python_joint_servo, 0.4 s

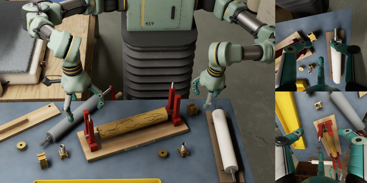R joints 108 44 -95 79 -115 116 28, 569 -292 223, 5 8 -99, -87 50 0, 102, tips 0 -60 147, 51 29 147, -51 30 147. L joints 83 38 -74 110 -127 127 139, 429 155 120, -16 -6 -99, -36 93 0, 58, tips 0 37 147, 31 -19 146, -32 -19 146. Torso joints 400. Base. Camera 1487 -144 1148, -73 3 -68, 3 100 1
right.servo_j([1.876, 0.763, -1.650, 1.382, -2.015, 2.018, 0.480])
right.gripper.move(0.102)
right.move_thumb(0.000, -0.060, 0.147)
right.move_index(0.051, 0.029, 0.147)
right.move_middle(-0.051, 0.030, 0.147)
left.servo_j([1.450, 0.660, -1.297, 1.918, -2.213, 2.224, 2.424])
left.gripper.move(0.058)
left.move_thumb(0.000, 0.037, 0.147)
left.move_index(0.031, -0.019, 0.146)
left.move_middle(-0.032, -0.019, 0.146)
torso.move(0.400)
base.move(0.000, 0.000, 0.000)

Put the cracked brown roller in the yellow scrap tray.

right.servo_j([1.840, 0.651, -1.642, 1.617, -1.980, 1.973, 0.341])
right.gripper.move(0.103)
right.move_middle(-0.052, 0.030, 0.147)
left.servo_j([1.450, 0.659, -1.297, 1.918, -2.214, 2.224, 2.425])
left.move_index(0.032, -0.019, 0.146)
left.move_middle(-0.032, -0.018, 0.146)
